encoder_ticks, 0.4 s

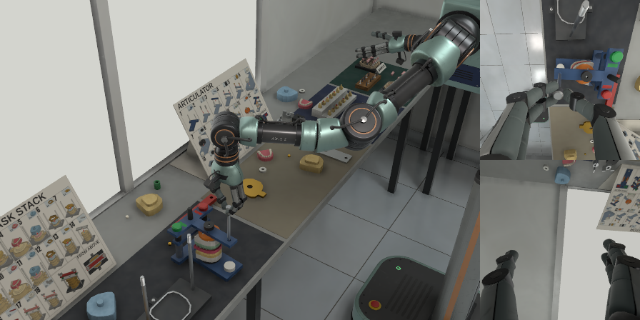R joints -30 9 138 0 -32 -89, 474 -244 1135, 97 4 -25, -7 99 -12, 126, tips 0 -75 146, 12 74 147, -12 74 147. L joints 26 60 51 50 -94 143, 414 713 1050, -3 1 -100, 100 -7 -3, 5, tips 0 12 145, 12 -10 146, -12 -10 146. Torso joints 867. Base. Camera -253 1606 2019, 46 -66 -59, -82 -58 0
1706,2148,3615,2042,1687,1037,126,0,-75,146,12,74,147,-12,74,147,2339,2733,2632,2618,979,3675,5,0,12,145,12,-10,146,-12,-10,146,867,0,0,2048

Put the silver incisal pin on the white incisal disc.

1706,2147,3615,2043,1687,1037,126,0,-75,146,12,74,147,-12,74,147,2337,2729,2624,2615,988,3671,0,0,2,141,12,-2,142,-12,-3,144,867,0,0,2048
